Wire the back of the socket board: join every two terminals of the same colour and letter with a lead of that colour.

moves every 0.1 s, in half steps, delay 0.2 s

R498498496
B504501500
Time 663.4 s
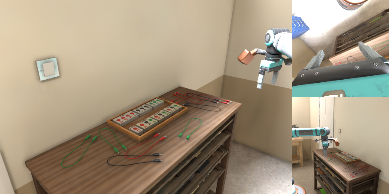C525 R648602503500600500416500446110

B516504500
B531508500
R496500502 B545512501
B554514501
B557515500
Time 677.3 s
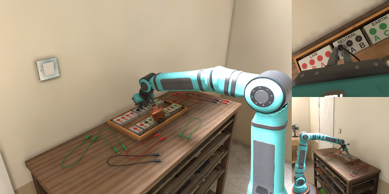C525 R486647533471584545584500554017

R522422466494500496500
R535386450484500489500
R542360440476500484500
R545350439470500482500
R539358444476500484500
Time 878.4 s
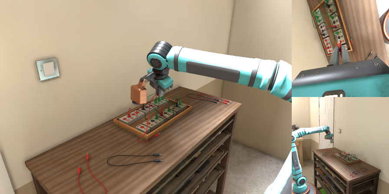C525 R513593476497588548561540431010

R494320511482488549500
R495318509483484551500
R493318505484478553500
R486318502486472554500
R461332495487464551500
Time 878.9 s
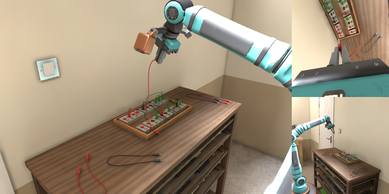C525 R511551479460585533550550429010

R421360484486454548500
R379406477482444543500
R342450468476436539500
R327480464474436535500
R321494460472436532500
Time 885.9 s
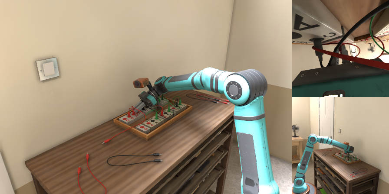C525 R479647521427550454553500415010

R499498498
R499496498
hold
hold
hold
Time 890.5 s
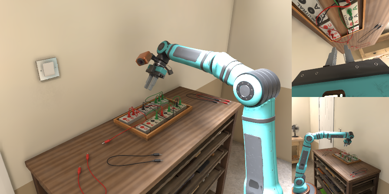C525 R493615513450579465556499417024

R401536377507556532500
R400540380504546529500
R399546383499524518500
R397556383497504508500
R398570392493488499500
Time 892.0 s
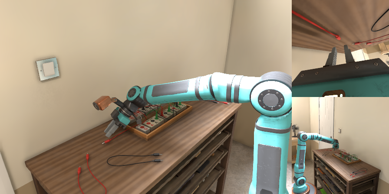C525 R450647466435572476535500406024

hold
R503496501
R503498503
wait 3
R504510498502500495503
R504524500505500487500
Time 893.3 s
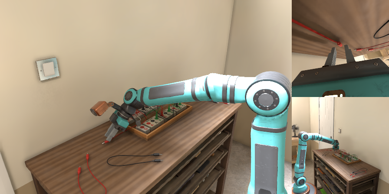C525 R451655466444580478536500407027

hold
hold
hold
hold
R502496499500500500473
hold
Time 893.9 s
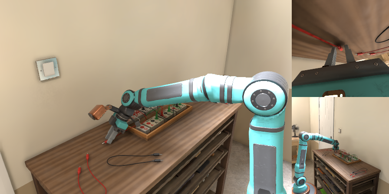C525 R451657466447582480536500407027

hold
hold
R504486500501500502500
R504464500504500505500
R509426507513498510500
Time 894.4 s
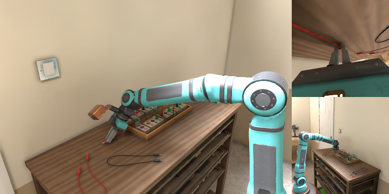C525 R451656466447582480536500407010

R515384515524494516500
R524350525537486519500
R529334531548480520500
R531328537560474518500
R535330539569470514500
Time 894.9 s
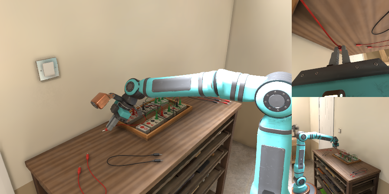C525 R454633470440579491541521411010

R538332542578468508500
R539338544582466503500
R542344547584466498500
R546350550586468493500
R552356554587470488500
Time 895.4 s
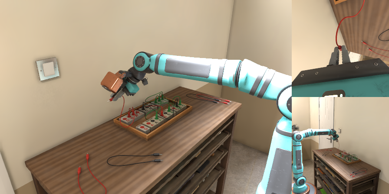C525 R461599479434573518557564448010

R557362560586474482500
R568394560583476475500
R583442555578476464500
R595508533571476454500
R602572504563472444500
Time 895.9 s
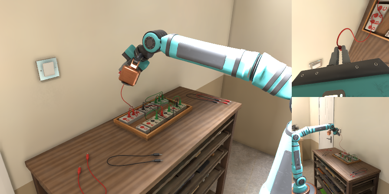C525 R475574492438561549574566511010

R602614478554472439500
R600638463545470439500
R596644456536472443500
R595644457528474449500
R588636457518480457500
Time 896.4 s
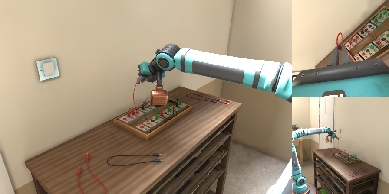C525 R494595489451563560586526544010

R576620465509488466500
R558596473503494477500
R538568481498498486500
R521540489
R510520493
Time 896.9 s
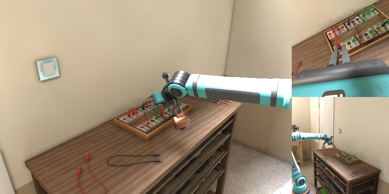C525 R509620482460568561584501554010

R503506497499500498500
hold
hold
hold
hold
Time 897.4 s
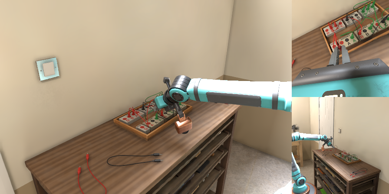C525 R510622481461569561584500554010

hold
R501498497
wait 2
R493502509
R484508524
R472518545497500499500
R464530557497500497500
R464546557
R470564546497500499500
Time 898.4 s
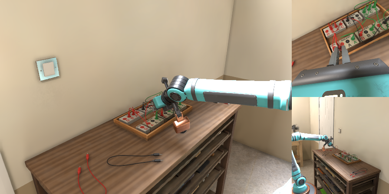C525 R507624486461570560584500554010

R483574527
R494576511
R501562502
R502544499
R499524503
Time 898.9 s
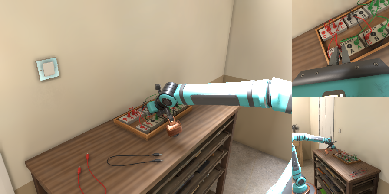C525 R502640494462571559584500554010

R496510506
R493502509
R494498511
hold
hold
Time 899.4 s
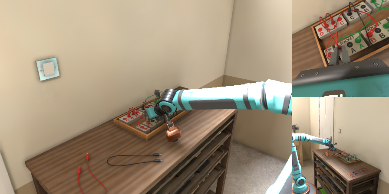C525 R500643495462571559584501554010

R502502499
R502508499
R502516499
R502522499
R499526498
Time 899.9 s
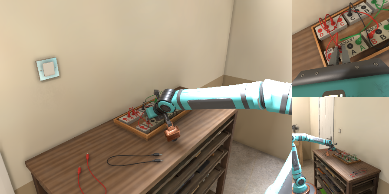C525 R500644496462571559584500554010

R499526498
R499524498
hold
R499510498497500497500
R499502498
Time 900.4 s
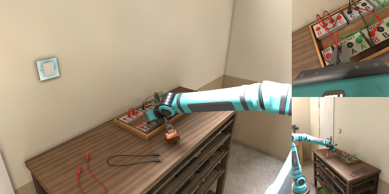C525 R500647496461570560584500554010

R499500498
R499498498
R499496498
hold
hold
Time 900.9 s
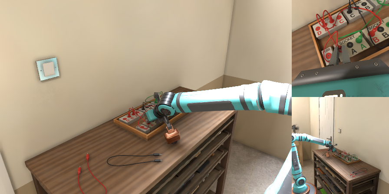C525 R500647496463571559584500554010

R499496498500500500513
hold
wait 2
R506490493
R511474484500504500500
R521448467498516501500
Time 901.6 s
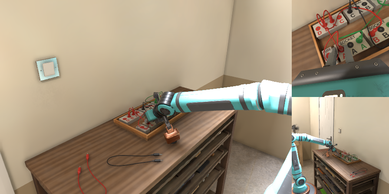C525 R500647496463571559584500554023

R532418449497534499500
R539404435496556500500
R540408426493572499500
R534426422490582498500
R525448417488586498500
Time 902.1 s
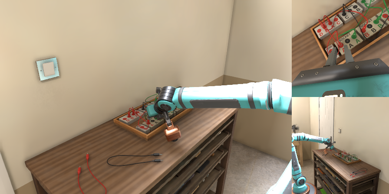C525 R506634487476573564594500534023

R517468414488588498500
R512482412487588501500
R506492414487588501500
R504498415486588504500
R502506414487588506500
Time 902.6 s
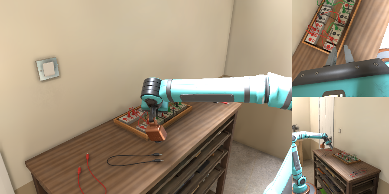C525 R510625470516578560596501473023

R502512414488588507500
R501522412489586509500
R499532413490586511500
R496546410490586513500
R492562407492586512500
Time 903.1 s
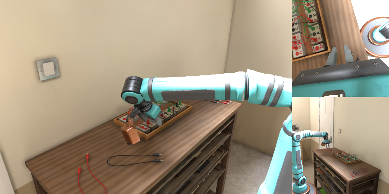C525 R510627452542584534562501421023

R492576412494576511500
R493584424495558509500
R496576445498538505500
R498560466499520503500
R499536483499510503500
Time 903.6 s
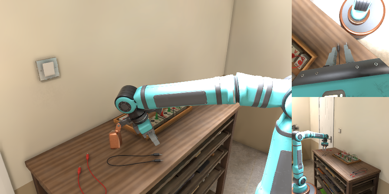C525 R508643433546589505510501401023

R501516493
hold
hold
hold
hold
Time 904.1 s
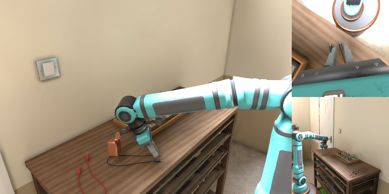C525 R508648431545589503506500400023

hold
R503498501
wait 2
R504514500
R504528500500498500500
R505544502499498498500
R505546502
R504540500500498500500
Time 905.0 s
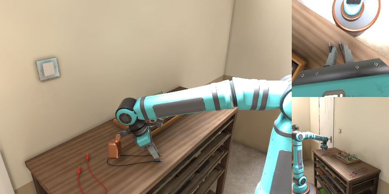C525 R508653432545589503507500400023

R504528500500498500500
R502514499
hold
hold
hold
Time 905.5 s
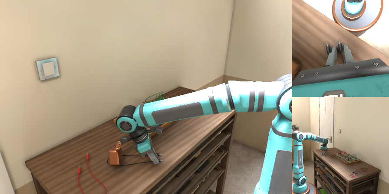C525 R508658432546589503508500400023

R502498499500500500476
hold
hold
hold
R504494500501500502500
R503476503501500508500
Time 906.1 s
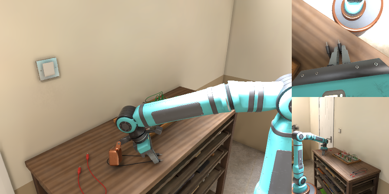C525 R508658432546589503508500400010

R505450507501502517500
R508412518495504539500
R512386532490508561500
R516378546485510581500
R517386554485512590500
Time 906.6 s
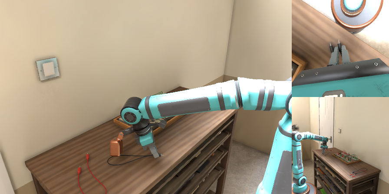C525 R509647435529596500505499400010

R516404563490514592500
R515420574496516591500
R514440588502522591500
R514456603508528588500
R514474616515536585500
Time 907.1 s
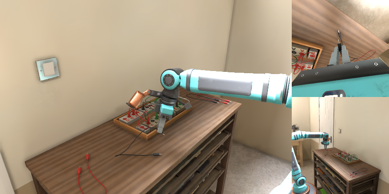C525 R512627448464593493498492400010

R514484631523544582500
R513488649527550573500
R513486665530556563500
R510486664526550545500
R507486645518540527500
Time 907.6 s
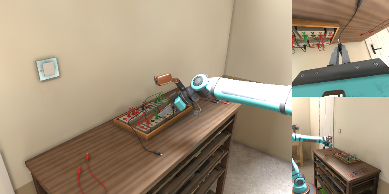C525 R514622476421557521472497404010

R505496607509526511500
R501506567
R501510532500508500500
R499506513
hold
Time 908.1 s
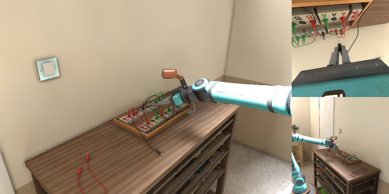C525 R515622498421545541454500411010

R500500500
hold
hold
hold
hold
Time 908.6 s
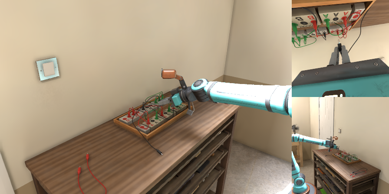C525 R515622498421546541454500411010

R501498497
hold
hold
R499498498
hold
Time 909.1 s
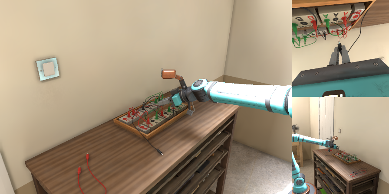C525 R515622498421546541454500411010

hold
hold
hold
hold
hold
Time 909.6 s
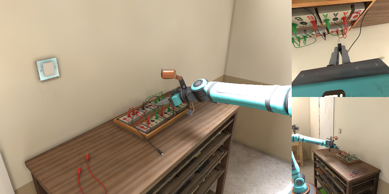C525 R514622498421546541454500411010

hold
hold
hold
hold
hold
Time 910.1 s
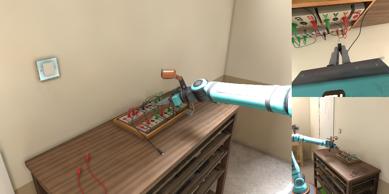C525 R514622498421546541454500411010

hold
hold
R488506503
R475518509
R461544515
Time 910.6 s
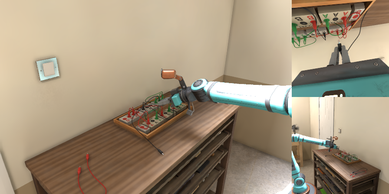C525 R514622498421546541454500411010

R457566517
R468584512
R485586506
R498572501
R502552499
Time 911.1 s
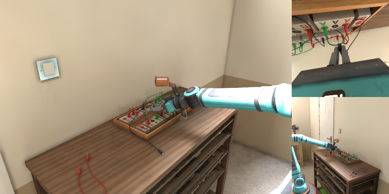C525 R507638502421546541454500411010

R494528502
R491514508
R491502508
R495498504
R500500500
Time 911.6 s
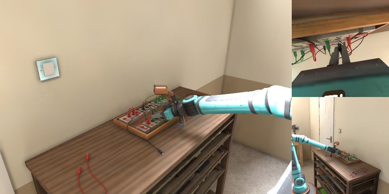C525 R506643503421546541454500411010

R501508497
R501516497
R501520497
R501524497
R499526498
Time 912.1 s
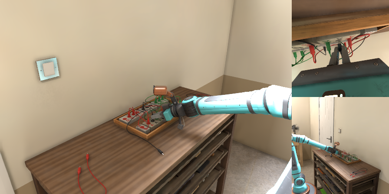C525 R506645503421545542453500412010

R499524498
R499524498
R499512498
R499502498
R499500498
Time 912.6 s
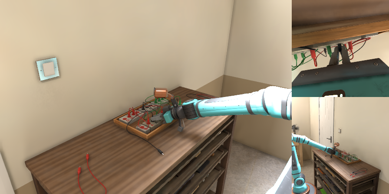C525 R506647503421544542453500412010

R499498498
R499496498
hold
hold
hold
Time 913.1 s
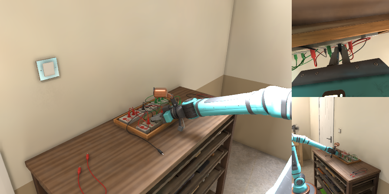C525 R506647503421546541454500411010

R499496498500500500514
hold
hold
hold
R508490494503498501500
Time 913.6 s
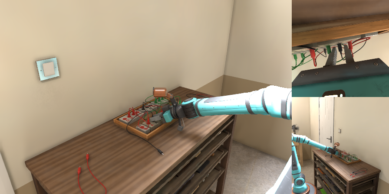C525 R505647503421546541454500411024

R521476489505498502500
R540452476516490497500
R561426465533476490500
R567414453546460480500
R556414447553448472500
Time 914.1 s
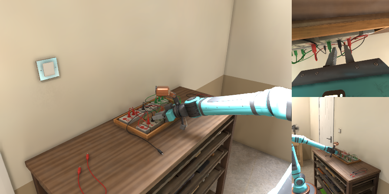C525 R511641500420544541459508409024

R536428443551440467500
R519444439548434464500
R511462434544432461500
R504474433542430460500
R500484430537428460500
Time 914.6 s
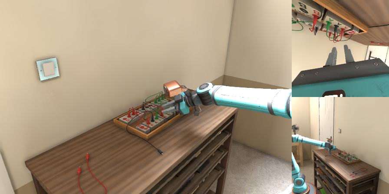C525 R519626488417551522505546412024

R498490431533426460500
R496496432530424459500
R495498434527424458500
R494504435524422459500
R494508435519422459500
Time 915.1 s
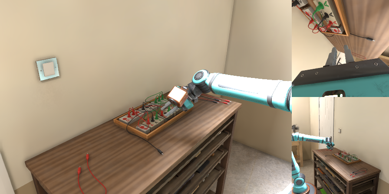C525 R518625473433574494565555448024

R492516436515420459500
R493522438512420458500
R491528439509420457500
R489536439505420456500
R486546438502422455500
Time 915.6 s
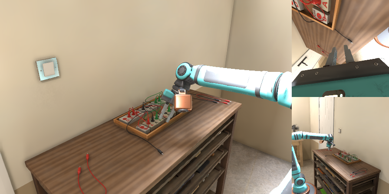C525 R517629460468591474594534501024

R484556439497424453500
R485564441493432455500
R486572447491444458500
R491566460490460467500
R495554474492476477500
